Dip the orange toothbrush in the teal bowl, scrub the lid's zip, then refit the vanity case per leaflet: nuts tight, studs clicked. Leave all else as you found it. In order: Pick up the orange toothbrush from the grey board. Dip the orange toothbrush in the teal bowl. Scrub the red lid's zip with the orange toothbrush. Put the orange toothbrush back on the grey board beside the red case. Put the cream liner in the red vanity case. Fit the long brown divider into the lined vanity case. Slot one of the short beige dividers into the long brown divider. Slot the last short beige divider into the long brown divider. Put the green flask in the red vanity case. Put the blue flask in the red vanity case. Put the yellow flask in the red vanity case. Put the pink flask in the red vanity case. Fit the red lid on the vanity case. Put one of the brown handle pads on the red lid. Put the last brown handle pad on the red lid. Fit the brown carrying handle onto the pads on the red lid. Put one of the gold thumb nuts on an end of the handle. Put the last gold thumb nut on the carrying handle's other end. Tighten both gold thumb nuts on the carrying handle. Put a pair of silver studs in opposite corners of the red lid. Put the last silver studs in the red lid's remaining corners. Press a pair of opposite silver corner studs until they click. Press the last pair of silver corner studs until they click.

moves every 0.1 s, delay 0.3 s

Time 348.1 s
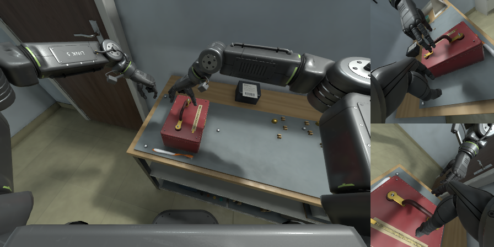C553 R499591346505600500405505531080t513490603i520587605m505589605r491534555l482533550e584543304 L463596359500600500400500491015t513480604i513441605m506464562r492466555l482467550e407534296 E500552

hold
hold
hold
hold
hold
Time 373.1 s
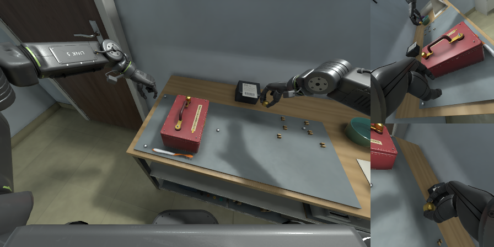C553 R580592347500600501471499596016t513525604i520553605m505555605r492535547l482535543e626547259 L463596359500600500400500491015t513480604i513441605m506464562r492466555l482467550e407534296 E500552

R430495482499482501500
R430499482500482501500e480489533
R430499482500483501500
R430499482500483501500
R430500481500483501500
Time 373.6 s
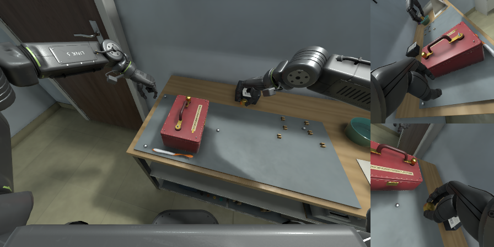C553 R553586340501600500449500586016t513525604i520553605m505555605r492535547l482535543e621543268 L463596359500600500400500491015t513480604i513441605m506464562r492466555l482467550e407534296 E500552

R431500482500482501500
R431500482500482500500e462492539
R430499482500482500500e458490538
R431503482500483501500
R433509483500484501500
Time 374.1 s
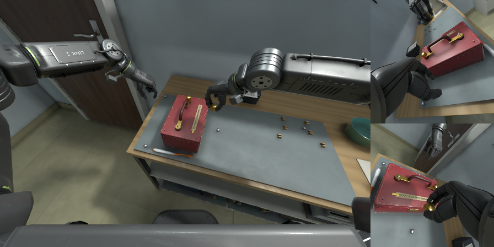C553 R524585333500600500429500571016t513525604i520553605m505555605r492535547l482535543e610539284 L463596359500600500400500491015t513480604i513441605m506464562r492466555l482467550e407534296 E500552

R445519485500486501500
R463529490500491501500
R481529494500495501500
R493520497
hold
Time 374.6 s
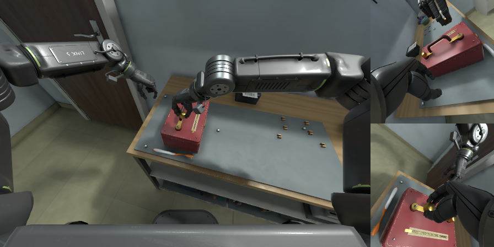C553 R497590326501600500415501553016t513525604i520553605m505555605r492535547l482535543e592537299 L463596359500600500400500491015t513480604i513441605m506464562r492466555l482467550e407534296 E500552

hold
hold
hold
hold
hold
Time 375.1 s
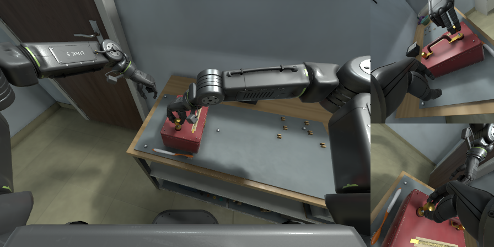C553 R494596326500600500414500550016t513525604i520553605m505555605r492535547l482535543e588542302 L463596359500600500400500491015t513480604i513441605m506464562r492466555l482467550e407534296 E500552

R502500499
hold
hold
hold
hold
